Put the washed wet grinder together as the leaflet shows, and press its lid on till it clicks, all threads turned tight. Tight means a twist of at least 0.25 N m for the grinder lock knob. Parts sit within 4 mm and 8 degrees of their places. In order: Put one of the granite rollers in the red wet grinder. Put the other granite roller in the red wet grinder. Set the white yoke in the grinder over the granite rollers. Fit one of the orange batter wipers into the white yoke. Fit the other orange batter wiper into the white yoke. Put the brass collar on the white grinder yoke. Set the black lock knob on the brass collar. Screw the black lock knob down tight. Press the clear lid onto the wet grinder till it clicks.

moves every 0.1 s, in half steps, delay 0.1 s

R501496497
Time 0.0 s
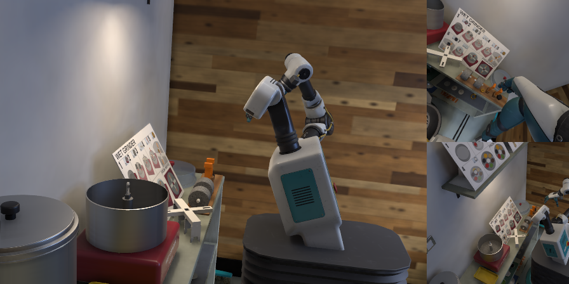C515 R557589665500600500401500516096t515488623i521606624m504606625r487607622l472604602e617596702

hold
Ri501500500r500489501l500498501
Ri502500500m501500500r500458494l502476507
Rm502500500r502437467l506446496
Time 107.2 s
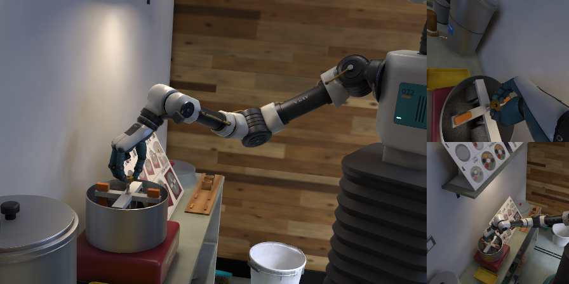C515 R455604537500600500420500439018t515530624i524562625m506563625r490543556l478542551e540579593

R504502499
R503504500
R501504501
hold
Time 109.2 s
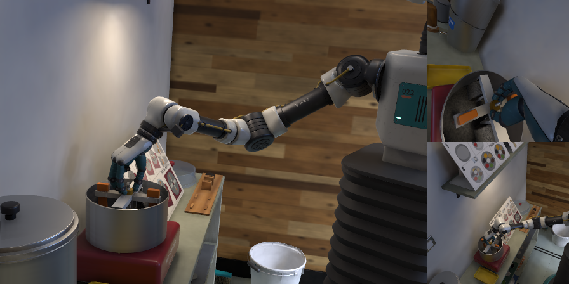C515 R455613537500600500420500439023t515527624i524564625m506565626r490543556l478542551e542582592

Rt500488500i500515500m500515500r500496503l501498505
Ri500511500m500510500r500499505l500499504
Ri500505500r500499503l501498504
Rr500501505l500499504
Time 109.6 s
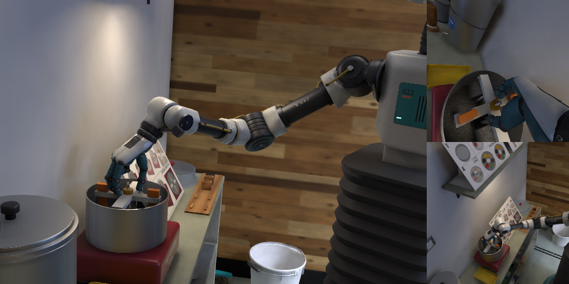C515 R455613537500600500420500439048t515516624i524578625m506579626r490541560l478540555e542582592

Rl501500504
R503480500r500501503
R503452500r500500502
R503428494l500500501
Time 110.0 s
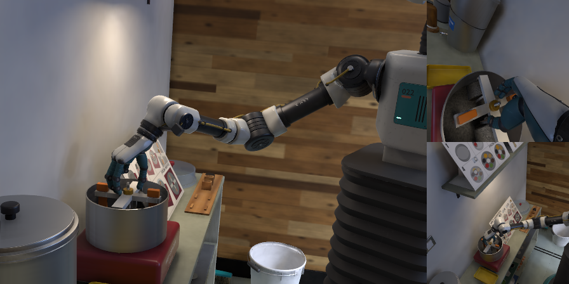C515 R455611537500600500420500439049t515515624i524578625m506579626r490541564l479539559e542581592

R503418486496500501500r500499501
R501426484
R503446494r500499501
R504474504501500499500
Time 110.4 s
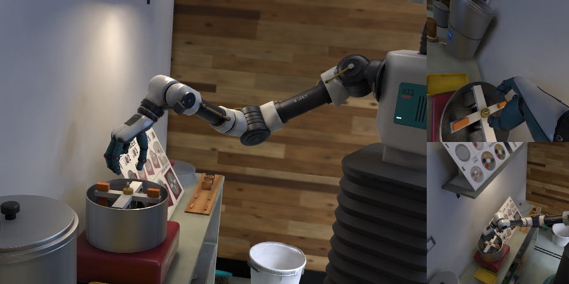C515 R455596534499600498420498440049t515515624i524578625m506579626r490541566l479539560e538577591

R503500514504500499500
R503510514
R503506508
hold
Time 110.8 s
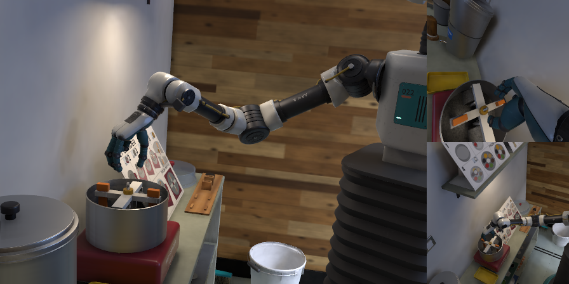C515 R455596536500600500420500440049t515515624i524578625m506579626r490540566l479539560e538576592

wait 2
B500499495
B500498485
B499497474
B499496463
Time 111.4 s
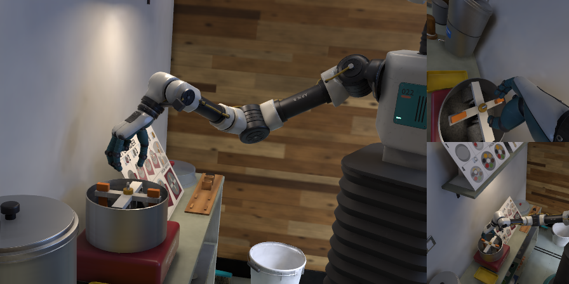C515 R454596542500600500419500442049t515515624i524578625m506579626r490540566l479539560e539576597

B499495453
B499494444
B498493435
B498493429
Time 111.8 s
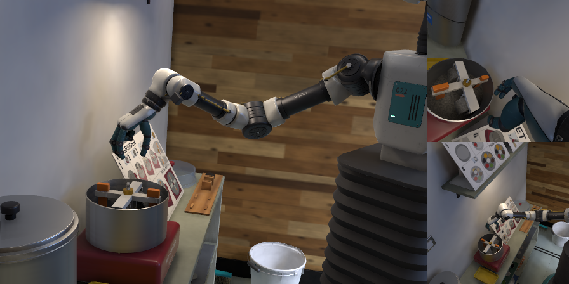C515 R453596572500600500411500454049t515515624i524578625m506579626r490540566l479539560e545576615

B498492424
B498492421
B498491418
B497491418
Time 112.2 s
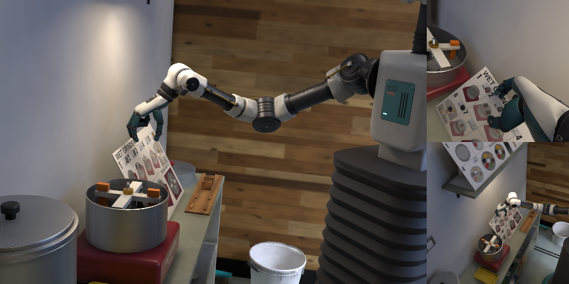C515 R459596617500600500403500475049t515515624i524578625m506579626r490540566l479539560e560576639

B497491419
B498492420
B498492426
B498493431
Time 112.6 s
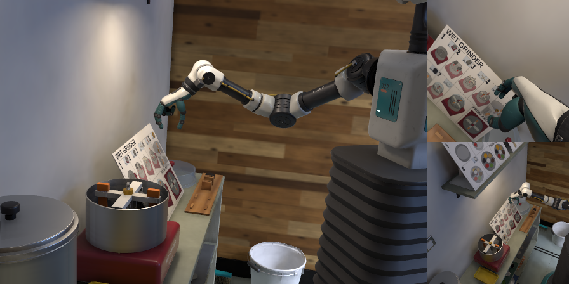C515 R477596662500600500400500498049t515515624i524578625m506579626r490540566l479539560e579576660

B498494439
B499494445
B499495455
B499496466
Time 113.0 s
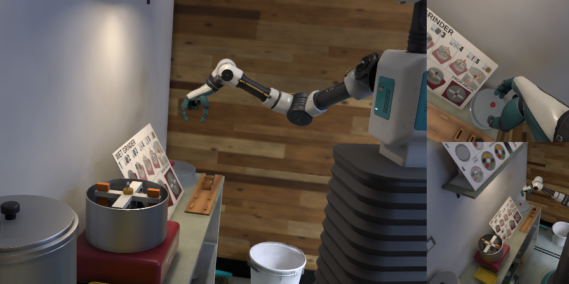C515 R496596691500600500401500515049t515515624i524578625m506579626r490540566l479539560e595576671

B500498477
B500499488
hold
hold
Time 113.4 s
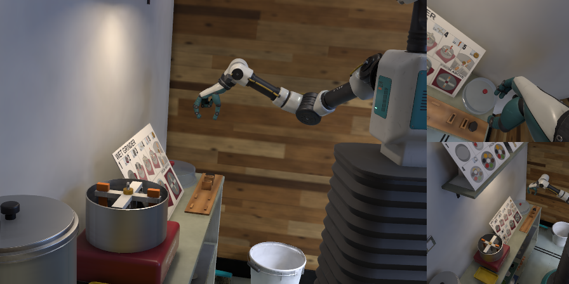C515 R504596701500600500402500521049t515515624i524578625m506579626r490540566l479539560e600576674

hold
hold
R509540507500508500500
R515584515500516500500
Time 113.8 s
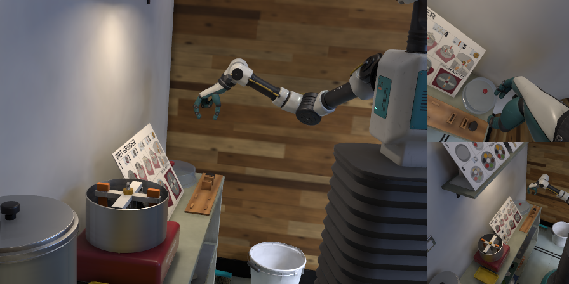C515 R504596701500600500402500521049t515515624i524578625m506579626r490540566l479539560e600576674

R522608520500518500500
R524606524500520502500
R529606525500520502500
R531602525500520500500
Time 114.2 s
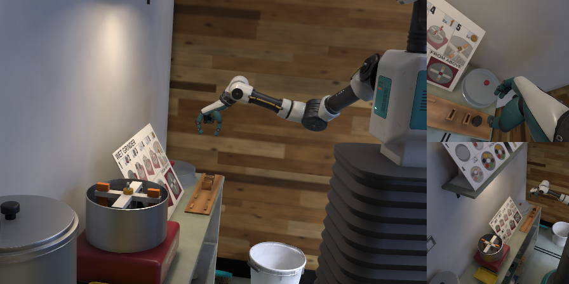C515 R508619705500600500406500535049t515515624i524578625m506579626r490540566l479539560e608584672

R531602525500520500500
R531596525502520500500
R526574518502516500500
R517544510500510500500
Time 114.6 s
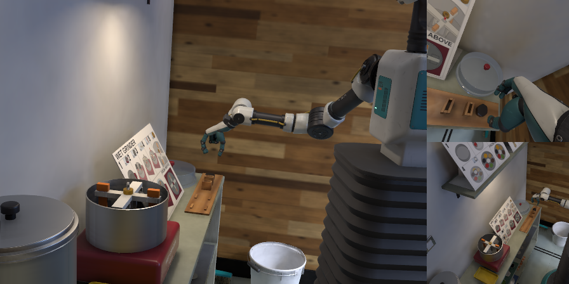C515 R514640711500600500412500547049t515515624i524578625m506579626r490540566l479539560e610589667

R508520503
hold
hold
hold
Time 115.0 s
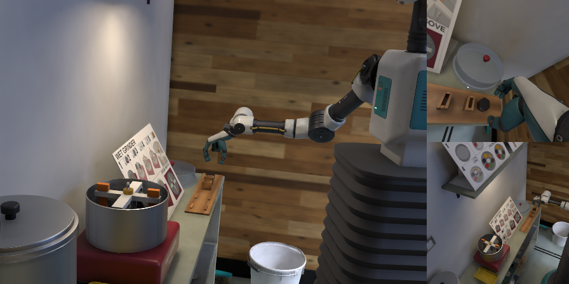C515 R515645712500600499413500550049t515515624i524578625m506579626r490540566l479539560e610590667

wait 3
R492522499502496500500
R484550498502492500500
R482562496502492500500
R488554497502494500500
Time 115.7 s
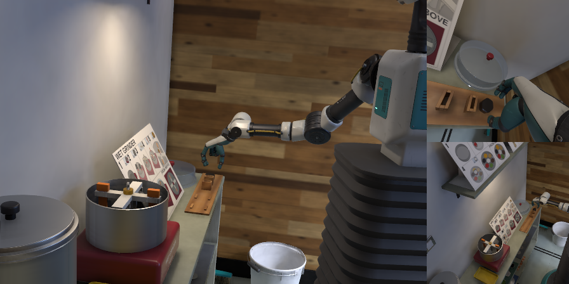C515 R513652712500600500412500547049t515515624i524578625m506579626r490540566l479539560e606591663

R496544496
R500530498
R502518498
R504508498
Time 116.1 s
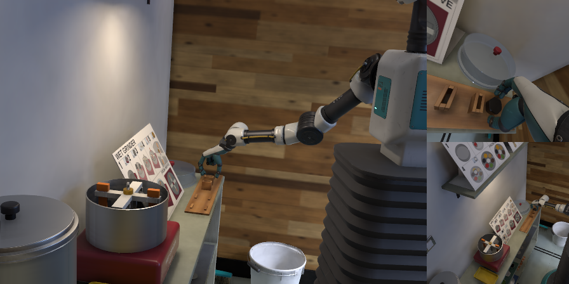C515 R512661712501600500411500545049t515515624i524578625m506579626r490540566l479539560e598591658

hold
hold
R502496498
hold
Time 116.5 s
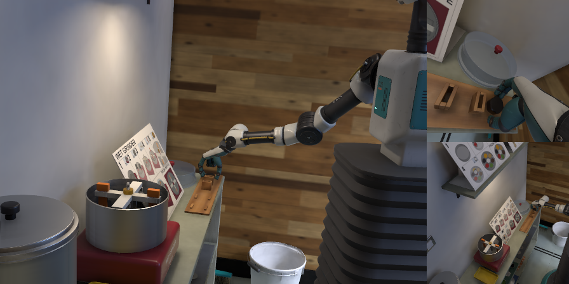C515 R512662712500600501411500545049t515515624i524578625m506579626r490540566l479539560e597591658

hold
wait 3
R504494498
hold
R504494500
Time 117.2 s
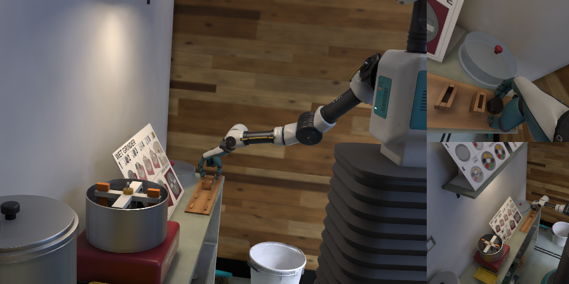C515 R512662712500600501411500545049t515515624i524578625m506579626r490540566l479539560e597591658

hold
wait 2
Rt500505500i500495500m500494500
hold
Rt500505500i500495500m500494500
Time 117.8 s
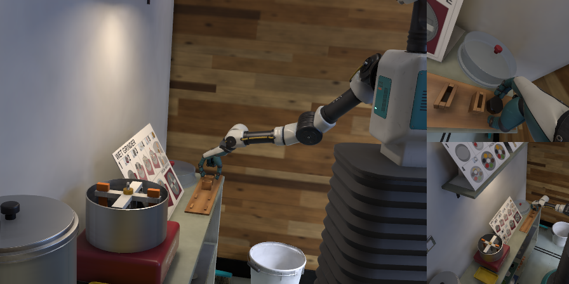C515 R512662712500600501411500545046t515516624i524577625m506577626r490540566l479539560e598591658

Rt500504500i500495500m500494500
Rt500504500i500495500m500494500
Rt500504500i500495500m500494500
Rt500499500i500497500m500499499
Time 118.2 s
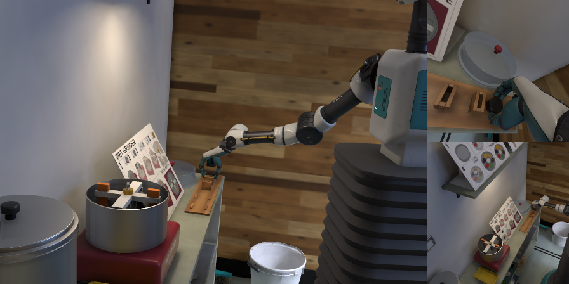C515 R512662712500600501411500545033t515521625i524570626m506569626r490540566l479539560e598591658

Rt501507499i499497499m500497498r500500499l500500499
Rt501514497i499495498m500494497r500500497l500500497
Rt502519495i499493498m500492497
Ri499492498r500500497l501500497
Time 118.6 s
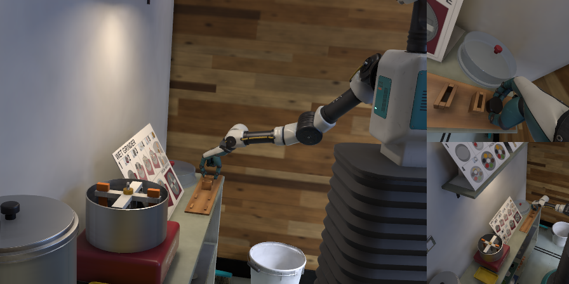C515 R512662712500600501411500545031t515523624i524569625m506567625r490540564l479539558e598591658

R504488498500498500500t501517496i499491498m500491497r500500497
R506462497500494500500r500500497l501501498
R508432497500486498500r500500497l500500498
R511416491501476494500
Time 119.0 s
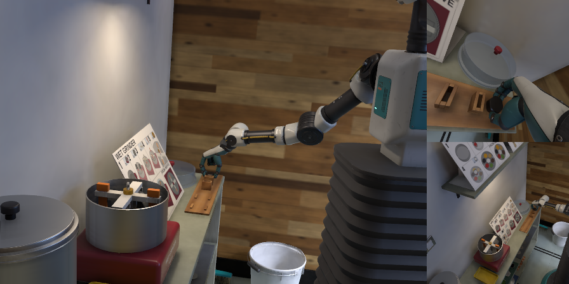C515 R512658712501600501410500543030t515524624i524569625m506567625r491540561l479540555e602591661

R515414485501468492500r500501497l500500498
R511420471499464490500
R506424459497464490500
R503426449495464490500m500492498r499501499l500501499
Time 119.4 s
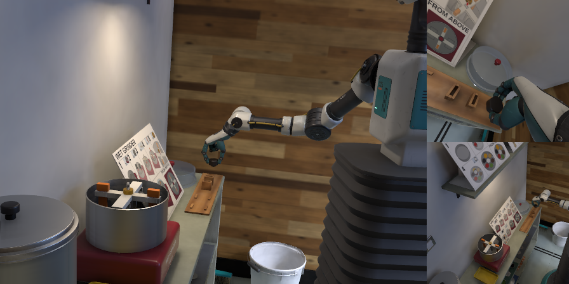C515 R514642708506600502403505522030t515523624i524569625m506567625r491541558l479540553e608587669

R503424443493462493500
R500424436493462493500
R500426434493462493500t502516496r500501499l500501499
R502426432493464495500
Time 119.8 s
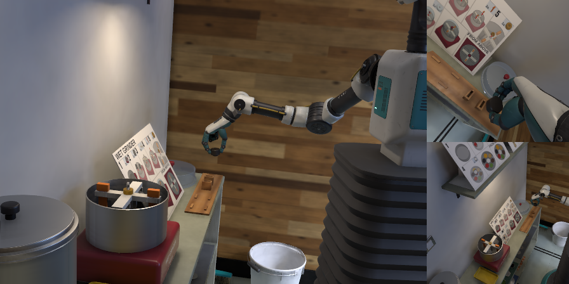C515 R515627697511599501401511495030t515524624i524569625m506567625r490541557l478541552e608583673

R501420428493462495500
R503418425493462495500
R501416426494462497500
R503414427494462499500
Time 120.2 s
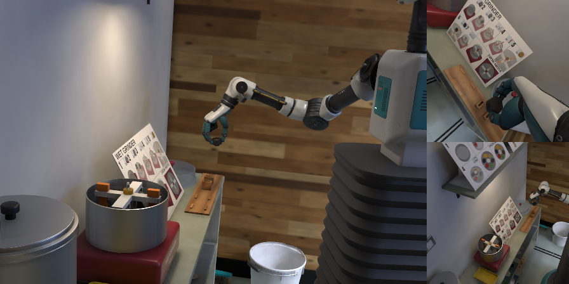C515 R515614684514599501405514472030t515523624i524569625m506567625r490542556l478542551e606580674

R503410429494464499500
R506408431496464498500
R506410435496466500500
R503428449498474500500
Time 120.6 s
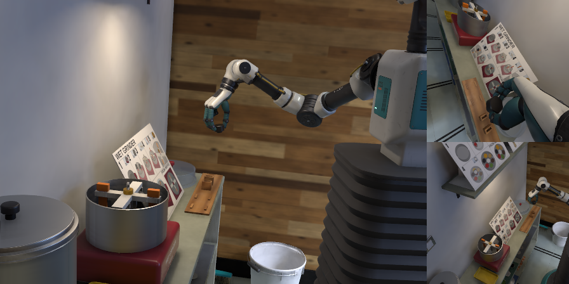C515 R515594668515599502417513446030t515523624i524569625m506567625r490542556l478542551e597577672

R503450468498482500500
R502476484
hold
hold
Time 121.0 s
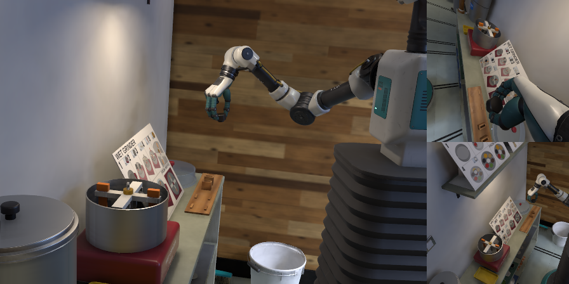C515 R515586663514599502423512437030t515523624i524569625m506567625r490542556l478542551e594575670

R502494498
hold
B500500502
B501499510
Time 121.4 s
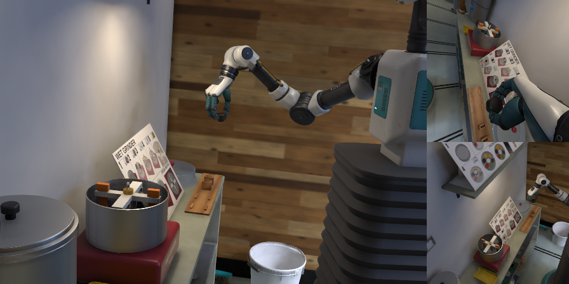C515 R515586663514599502423512437030t515523624i524569625m506567625r490542556l478542551e593575670

B502499522
B504498534
R500498498 B505498545
B506497554
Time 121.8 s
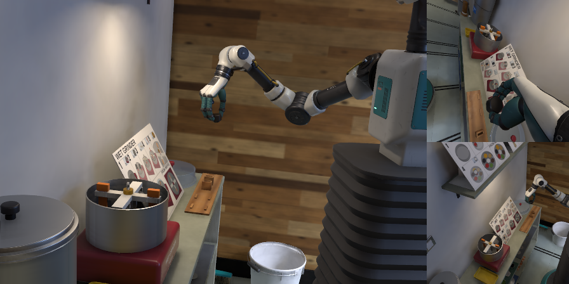C515 R508586654514599503428512432030t515523624i524569625m506567625r490542556l478542551e583575666

B506497563
B507496571
B508496577
B508496579
